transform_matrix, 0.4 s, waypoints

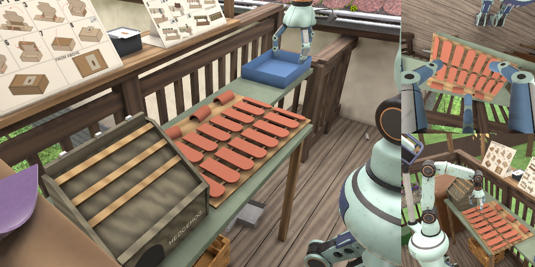R 288 -238 370, 0 1 -100, 47 88 1, 94, tips 0 -60 146, 45 26 147, -45 26 147. Base. Camera 166 743 728, 36 -74 -57, -91 -40 -4
matrix: -0.882 0.471 0.001 0.288 0.471 0.882 0.008 -0.238 0.002 0.008 -1.000 0.370; gripper: 0.094; thumb: 0.000 -0.060 0.146; index: 0.045 0.026 0.147; middle: -0.045 0.026 0.147
base: 0.000 0.000 0.000

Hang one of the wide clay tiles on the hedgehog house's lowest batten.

matrix: -0.698 0.716 -0.002 0.287 0.716 0.698 0.003 -0.268 0.003 0.001 -1.000 0.305; gripper: 0.082; thumb: 0.000 -0.051 0.147; index: 0.043 0.025 0.147; middle: -0.043 0.025 0.147
